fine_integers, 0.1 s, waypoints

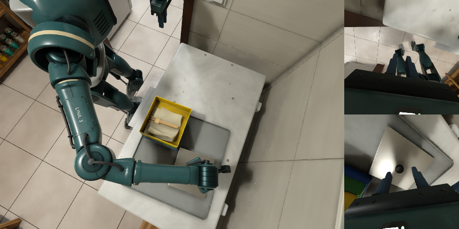R 424 -596 78, 0 -2 -100, 34 -94 1, 54. L 347 56 208, 0 -1 -100, -46 -89 1, 22. Base. Camera 320 -553 779, 4 30 -95, 100 -10 2
42398,-59569,7780,30786,5442,-63,5392,34678,5583,20788,30436,-7393,54,2202,0,0,0

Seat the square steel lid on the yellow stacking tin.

41927,-59207,6133,30662,5284,16,5260,34655,5557,20846,30351,-7351,34,2202,1,5,0
